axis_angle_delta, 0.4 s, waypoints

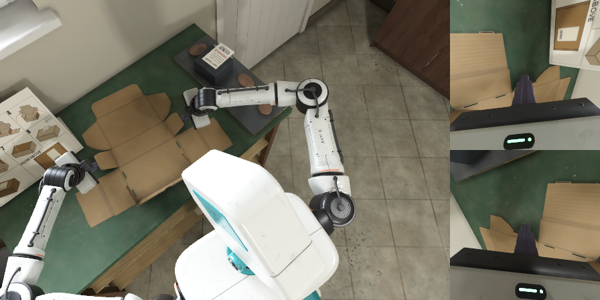R 609 -81 46, 42 21 -88, -91 12 -40, 0. L 597 284 47, 43 -18 -89, 90 18 39, 0. Base. Camera 52 79 1052, 33 -21 -92, -51 -86 1

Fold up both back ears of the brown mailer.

right position: 0.0 3.4 2.2; rotation: -0.13 0.71 0.69 5.0; gripper: 0.0
left position: 0.2 -3.3 2.0; rotation: 0.13 0.68 -0.72 5.1
base: 0.0 0.0 0.0
